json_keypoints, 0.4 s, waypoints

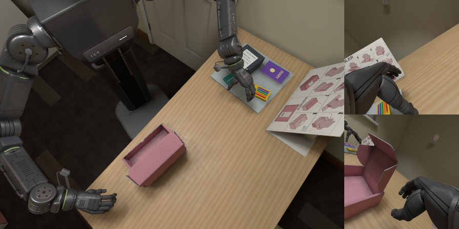R 522 -305 950, 6 37 -93, 78 56 28, 36, tips 13 15 105, 17 64 105, 3 63 105, -10 64 102, -23 66 92. L 489 349 917, 23 -20 -95, -96 -22 -19, 81, tips 13 10 103, 17 -89 104, 4 -89 105, -11 -90 102, -23 -85 87. Base. Camera 665 -51 1669, -34 14 -93, 57 82 -8
{"right": {"points": [514.8, -350.1, 1060.9, 500.6, -320.9, 942.0, 544.4, -289.7, 957.7], "thumb": [12.7, 14.9, 104.7], "index": [17.2, 63.8, 105.3], "middle": [2.9, 63.3, 105.4], "ring": [-10.2, 64.1, 101.9], "little": [-23.3, 65.7, 91.7]}, "left": {"points": [461.1, 372.2, 1031.6, 441.1, 337.6, 907.8, 537.3, 359.8, 926.9], "thumb": [12.8, 10.5, 103.1], "index": [17.3, -88.9, 103.9], "middle": [3.6, -89.3, 105.5], "ring": [-10.8, -90.3, 102.1], "little": [-23.3, -85.3, 87.2]}, "base": [0.0, 0.0, 0.000]}

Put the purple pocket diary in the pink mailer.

{"right": {"points": [514.9, -350.3, 1060.8, 500.7, -321.2, 941.9, 544.6, -289.9, 957.6], "thumb": [13.4, 15.6, 104.5], "index": [17.2, 63.9, 105.3], "ring": [-10.2, 64.2, 101.9], "little": [-23.2, 66.2, 91.9]}, "left": {"points": [454.1, 445.4, 1012.3, 444.8, 402.2, 889.9, 521.1, 466.5, 902.7], "thumb": [12.9, 9.9, 103.5], "middle": [3.6, -89.0, 105.3], "little": [-23.6, -87.4, 85.9]}, "base": [0.0, -0.1, 0.000]}
